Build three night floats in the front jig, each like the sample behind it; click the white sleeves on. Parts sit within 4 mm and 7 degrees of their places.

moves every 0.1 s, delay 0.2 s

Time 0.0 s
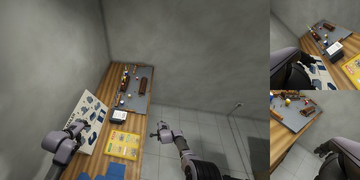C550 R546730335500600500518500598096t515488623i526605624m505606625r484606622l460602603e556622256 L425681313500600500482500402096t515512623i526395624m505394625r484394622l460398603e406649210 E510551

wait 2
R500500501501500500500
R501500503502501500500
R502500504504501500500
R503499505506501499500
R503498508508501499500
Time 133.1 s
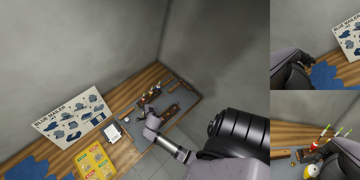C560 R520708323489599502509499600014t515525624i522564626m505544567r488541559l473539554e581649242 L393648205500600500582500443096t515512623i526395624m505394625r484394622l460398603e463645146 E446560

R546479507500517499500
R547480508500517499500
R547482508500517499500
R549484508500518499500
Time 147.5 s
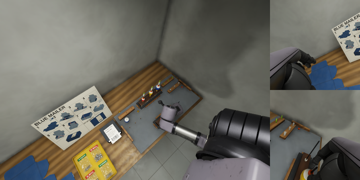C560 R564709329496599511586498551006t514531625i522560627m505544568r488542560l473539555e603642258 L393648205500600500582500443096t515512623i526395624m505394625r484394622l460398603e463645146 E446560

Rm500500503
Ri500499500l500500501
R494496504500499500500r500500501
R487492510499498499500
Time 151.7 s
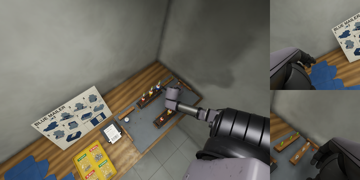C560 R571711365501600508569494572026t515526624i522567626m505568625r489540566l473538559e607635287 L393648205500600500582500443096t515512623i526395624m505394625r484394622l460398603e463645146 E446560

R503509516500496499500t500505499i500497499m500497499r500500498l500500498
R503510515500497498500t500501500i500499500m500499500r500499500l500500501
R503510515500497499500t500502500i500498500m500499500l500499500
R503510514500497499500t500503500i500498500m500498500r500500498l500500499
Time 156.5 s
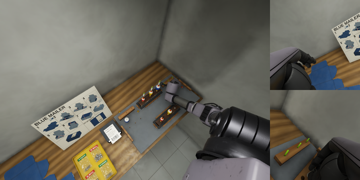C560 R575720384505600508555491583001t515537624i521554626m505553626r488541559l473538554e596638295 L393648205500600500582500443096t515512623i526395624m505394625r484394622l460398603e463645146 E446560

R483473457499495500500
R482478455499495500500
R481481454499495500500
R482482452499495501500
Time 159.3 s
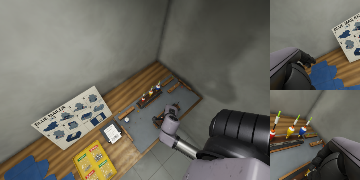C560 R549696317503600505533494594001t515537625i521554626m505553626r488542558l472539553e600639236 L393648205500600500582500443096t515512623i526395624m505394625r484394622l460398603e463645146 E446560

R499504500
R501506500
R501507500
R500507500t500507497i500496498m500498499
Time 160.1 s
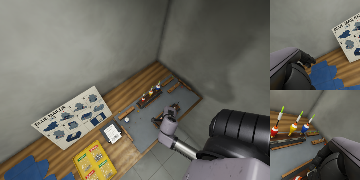C560 R549700316503600504533495594001t515538624i521554625m505554626r488542558l472539553e598640236 L393648205500600500582500443096t515512623i526395624m505394625r484394622l460398603e463645146 E446560

hold
hold
R500504500502500500500
R500508500504500500500
hold
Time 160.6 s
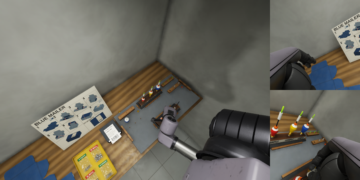C560 R549700316503600505533495594001t515538624i521554625m505554626r488542558l472539553e598640236 L393648205500600500582500443096t515512623i526395624m505394625r484394622l460398603e463645146 E446560

R500504499501500500500
hold
hold
R500507497t501509497i500494498m500496498r500500501
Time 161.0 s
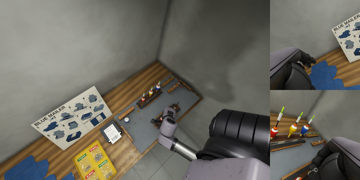C560 R548701317503600508533491594001t515538624i521554625m505553625r488542558l472539553e598640234 L393648205500600500582500443096t515512623i526395624m505394625r484394622l460398603e463645146 E446560

R500512495t502518494i499490497m500492496
R500513494t504528488i499484494m500487493r500500499
R500513494t504530486i499483493m500486493l500500499
Rr500501498l500501498
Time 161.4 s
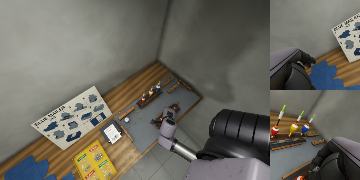C560 R548703316503600509533491594000t515539624i521554626m505553625r488542559l472539553e597640233 L393648205500600500582500443096t515512623i526395624m505394625r484394622l460398603e463645146 E446560

Rm500486493r500501498
hold
hold
R501505499
R501501501t503522491i499487495m500489495
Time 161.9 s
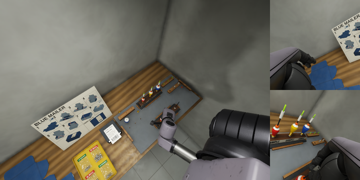C560 R548704315503600509533490594000t515540624i521554626m505553625r488543556l472540551e597640232 L393648205500600500582500443096t515512623i526395624m505394625r484394622l460398603e464645146 E446560

R500501501t501508497i500496498m500496498
R500501500t500499500i500501500m500500499
Rm500501500
Rm500501500
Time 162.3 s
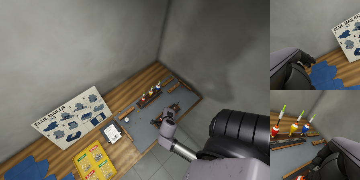C560 R548703316503600508533491594001t515539624i521555626m505553625r488543556l472540551e597640234 L393648205500600500582500443096t515512623i526395624m505394625r484394622l460398603e463645146 E446560

Rt500500499i500501500m500501500
Rt500498500i500503500m500503500
Rt500493500i501508499m500508500r500499503l500499502
Rt500488500i501513499m500513500r500498506l501498505
Rt500491500i501509499m500510500r500497507l501498506
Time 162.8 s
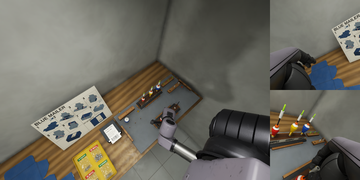C560 R548703316503600508533491594005t515537624i521557626m505556625r488543556l472540551e597640234 L393648205500600500582500443096t515512623i526395624m505394625r484394622l460398603e463645146 E446560

Rt500495500i500504500m500505500r500498506l500499505
Rr500499504l500499503
R500499500
R500491500l500500501
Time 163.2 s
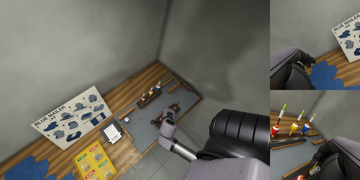C560 R548703316503600508533491594025t515527624i522567625m505567625r489540564l473538558e597640234 L393648205500600500582500443096t515512623i526395624m505394625r484394622l460398603e463645146 E446560

R500482500r500500501l500500501
R500478500
R500478501
R497482502500503500500
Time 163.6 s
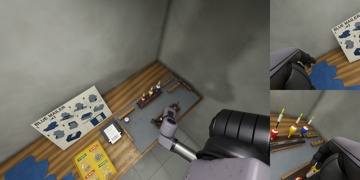C560 R548698316503600508533491594025t515527624i522567625m505567625r489540566l473538559e597639233 L393648205500600500582500443096t515512623i526395624m505394625r484394622l460398603e463645146 E446560

R492489503500506501500
R486498505500509502500
R482504507501512502500
R481511508501513502500
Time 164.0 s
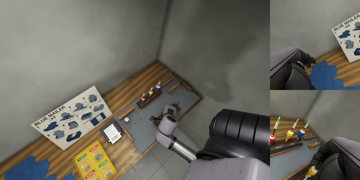C560 R546692317502600508539492592025t515527624i522567625m505567625r489540566l473538559e595640233 L393648205500600500582500443096t515512623i526395624m505394625r484394622l460398603e463645146 E446560

R484515507501512502500
R490519505500509501500
R495519502500505501500
R498512501
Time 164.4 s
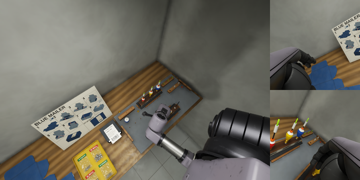C560 R539697320501600509555492583025t515527624i522567625m505567625r489540566l473538559e584647236 L393648205500600500582500443096t515512623i526395624m505394625r484394622l460398603e463645146 E446560

R500504500500501500500
hold
R500500500
hold
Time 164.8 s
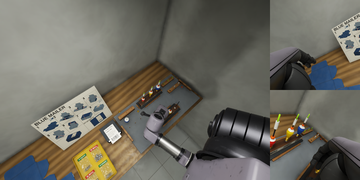C560 R538701320501600509558493581025t515527624i522567625m505567625r489540566l473538559e581648238 L393648205500600500582500443096t515512623i526395624m505394625r484394622l460398603e463645146 E446560

Rt500496502i500505502m500496498
Rt500485503i502518503m500484486
Rt500471501i503530501m500477468
Rt500467498i503531498m500482456
Rt500475496i502521496m500493465
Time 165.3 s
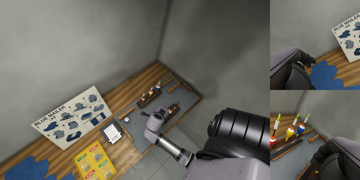C560 R538701320501600509558493581034t515518626i523578628m505556617r489540566l473538559e581648238 L393648205500600500582500443096t515512623i526395624m505394625r484394622l460398603e463645146 E446560

Rm500499484
Rm500500495
Rm500500497
hold
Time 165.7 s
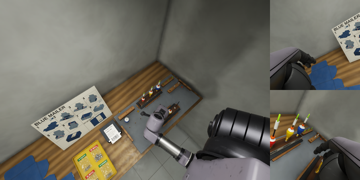C560 R538701320501600509558493581070t515489623i526604625m505543577r489540566l473538559e581648238 L393648205500600500582500443096t515512623i526395624m505394625r484394622l460398603e463645146 E446560

hold
hold
R495498502500503501500t501506501i500496501
R491496504500506501500t500510501i499491501
R488498506500508502500t501512501i499488501
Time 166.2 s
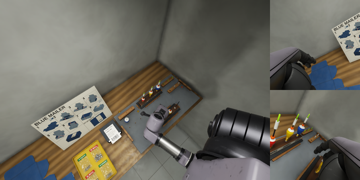C560 R538701320501600509558493581071t514488623i526605624m505544574r489540566l473538559e581648238 L393648205500600500582500443096t515512623i526395624m505394625r484394622l460398603e463645146 E446560

R487502507501509502500t500511499i499488499
R487505507501509501500t500511493i499489494
R487506506500509501500t500511489i499489490
R487508506500510502500t500511486i499490487
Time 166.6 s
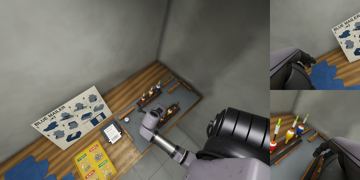C560 R533701322499600509566494575052t515501624i525592625m505544574r489540566l473538559e575650241 L393648205500600500582500443096t515512623i526395624m505394625r484394622l460398603e463645146 E446560

R487509506500510502500t500510490i499490490
R486509506500509502500t500511494i499490494
R487509506500509502500t500511498i499490498
R487510507500509502500t500507499i499494499
